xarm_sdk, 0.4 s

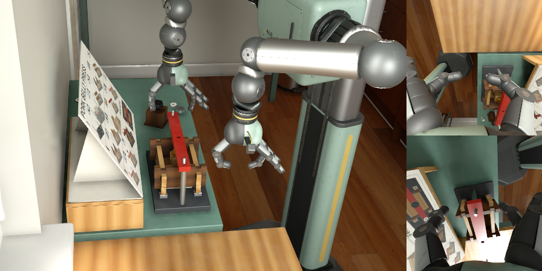R 429 -91 183, -2 1 -100, -93 38 3, 97, tips 0 -60 145, 23 102 129, 0 55 146, -23 102 130. L 413 307 222, 0 0 -100, 93 -36 0, 41, tips 0 30 129, 23 -102 129, 0 -29 131, -23 -100 131. Base. Camera 1033 1304 1078, -38 -74 -55, -91 42 6
right.set_servo_cartesian([429.0, -91.5, 183.4, 178.4, 0.2, -112.1])
right.set_gripper_position(652)
right.move_thumb(0.0, -59.6, 145.2)
right.move_index(23.0, 102.4, 129.5)
right.move_middle(0.0, 54.8, 146.5)
right.move_ring(-23.0, 101.8, 130.0)
left.set_servo_cartesian([412.6, 306.6, 222.3, -179.8, 0.1, 69.1])
left.set_gripper_position(280)
left.move_thumb(0.0, 30.3, 129.0)
left.move_index(23.0, -102.2, 129.3)
left.move_middle(0.0, -28.8, 131.0)
left.move_ring(-23.0, -100.1, 131.5)
base.move(0.0, 0.0, 0.0)

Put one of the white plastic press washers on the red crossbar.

right.set_servo_cartesian([398.5, -179.1, 155.4, 179.2, 0.1, -119.6])
right.set_gripper_position(468)
right.move_thumb(0.0, -48.5, 144.3)
right.move_index(23.0, 102.6, 129.4)
right.move_middle(0.0, 36.8, 136.2)
right.move_ring(-23.0, 102.8, 129.3)
left.set_servo_cartesian([412.7, 306.8, 222.2, -179.8, 0.0, 69.1])
left.move_thumb(0.0, 30.6, 129.1)
left.move_index(23.0, -102.4, 129.0)
left.move_middle(0.0, -28.9, 131.0)
left.move_ring(-23.0, -102.6, 128.9)
